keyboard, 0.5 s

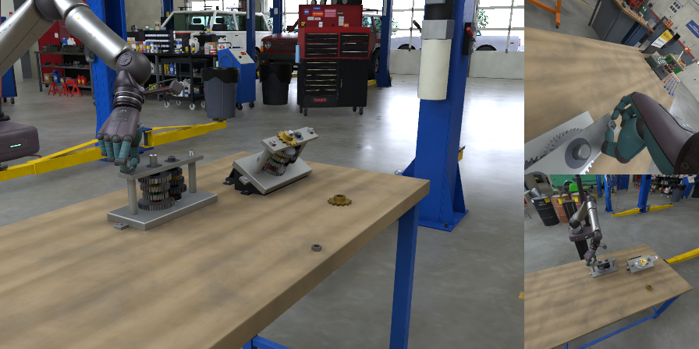R -280 282 1037, 0 100 1, -8 1 -100, 12, tips 17 28 107, 18 64 108, 6 45 63, -10 43 56, -22 42 51. Base. Camera 1256, 0 27 96, 100 0 0

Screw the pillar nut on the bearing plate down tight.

> d1 f1 s1 q46 x1 index 0 1 0 middle 0 -2 9 ring 1 -2 7 little 1 -2 5
